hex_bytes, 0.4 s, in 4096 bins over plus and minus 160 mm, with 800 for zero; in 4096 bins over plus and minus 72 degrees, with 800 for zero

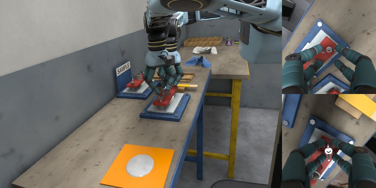R 96 300 851, 0 100 0, 99 0 13, 12, tips 19 -14 131, 19 14 131, -19 14 131, -19 -13 130. L 42 264 714, 1 100 0, -95 1 -32, 23, tips 19 20 131, 19 -20 131, -19 -20 131, -19 20 131. Base. Camera 378, -4 37 93, 100 10 0

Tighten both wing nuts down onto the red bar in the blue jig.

7F27F86E07FF800747EE08008358018007C78008007CF8008008328087EB7FD8147F0808800DE48007C47F98008387FF8008447FF8007BF801800800800
